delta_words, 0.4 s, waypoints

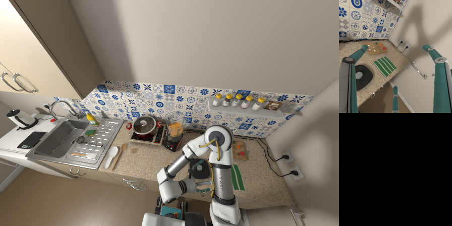R 250 759 189, 87 36 33, 36 -2 -93, 175, tips 0 -96 200, 83 48 200, -83 48 200. Base. Camera 2033, 0 73 68, 100 0 0

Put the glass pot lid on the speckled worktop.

R right 0 tipaway 0 B497601505
